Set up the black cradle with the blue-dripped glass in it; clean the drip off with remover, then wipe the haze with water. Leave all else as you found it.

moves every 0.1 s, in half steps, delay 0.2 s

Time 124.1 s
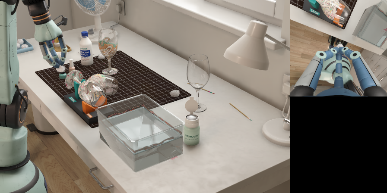C528 R423656617521598498542489410000t500493648i505503648m491506649e408568535

R586508432498520497500
R590516439498520497500
R593526446499522498500
R595534456499522498500
R598540466498522497500
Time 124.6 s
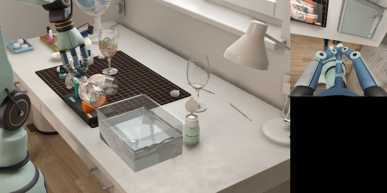C528 R446657598521598493523489403000t500493648i505503648m491506649e394568529

R597546473498520497500
R597550478498520497500
R597552480500520496500
R592556481501518497500
R584560483499516498500
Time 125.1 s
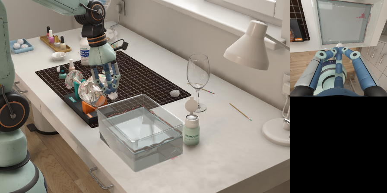C528 R472669589520597489504488401000t500493648i505503648m491507649e399566548

R562568488499512498500
R540572494501508497500
R519574496
R506574499
R503564501
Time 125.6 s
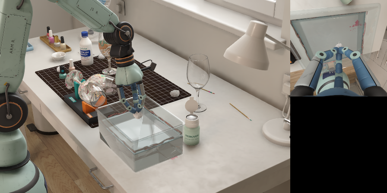C528 R490686585519597486490488401000t500493648i505503648m491507649e419570561

R500546500
R500522500
hold
R500500500
hold
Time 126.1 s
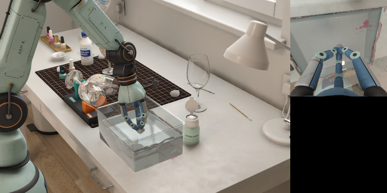C528 R491700585519597486490488401000t500493648i505503648m491507649e428574565

R500498500
R500482500
R499462498
R499438498
R497422502
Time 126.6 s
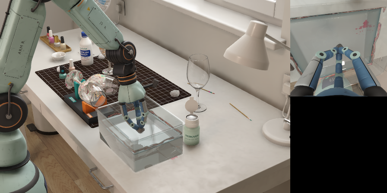C528 R491699585520597486490488401000t500493648i505503648m491507649e427574565

R483422514504502503500
R467434532509502509500
R450454553512502514500
R434476571516502516500
R427486579517502518500
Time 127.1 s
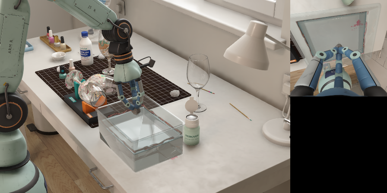C528 R487680588517598490489491401000t500493648i505503648m491507649e414569558

R426488578516502516500
R426488578518502515500
R425488579518502515500
R425486579518502515500
R427490579519502517500i491495495
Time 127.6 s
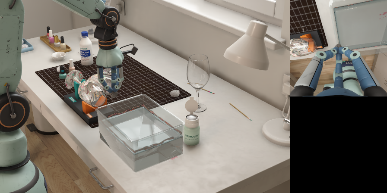C528 R468675608503600503488504401000t500493648i505503648m491507649e410568556

R439506568517502518500
R454524553514500513500
R472536532508500507500
R487536514
R496524505
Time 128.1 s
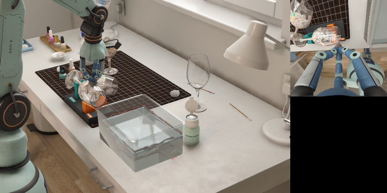C528 R449675627490598517486516402000t500493648i505503648m491507649e411568557

R501508502501500502500
hold
hold
hold
R501502502
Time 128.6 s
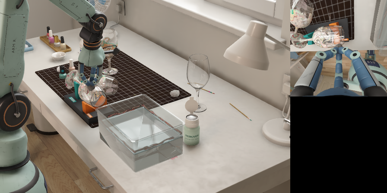C528 R448680629488597519485517403000t500493648i505503648m491507649e413569559

R503504505
R507506508
R507506508
R507506508
R506506506
R507506505
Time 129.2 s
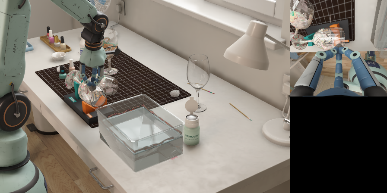C528 R449681631488597519485517403000t500493648i505503648m491507649e414569561

R508506507
R507506508
R503508505
R500510504
R499512503
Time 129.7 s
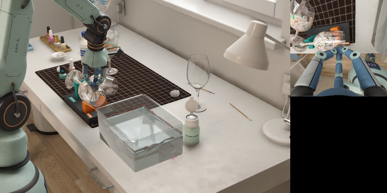C528 R451683633488597519485517403000t500493648i505503648m491507649e416570564

R499512503
R499512503
R500500500
hold
hold
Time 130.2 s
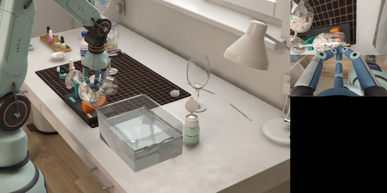C528 R451685633488598519485517403000t500493648i505503648m491507649e417571565

hold
hold
hold
hold
R494502497
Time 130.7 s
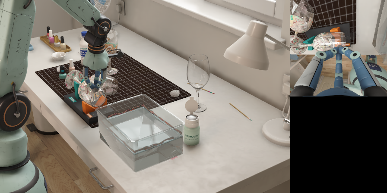C528 R451685633488597519485517403000t500493648i505503648m491507649e417571565

R489504492
R498504492
R511504496
R519502505
R517502514
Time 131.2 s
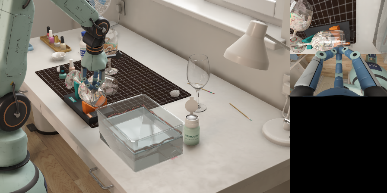C528 R450685632488597519485517403000t500493648i505503648m491507649e416570564

R507500517
R494498515
R485496506
R480498497
R487502484
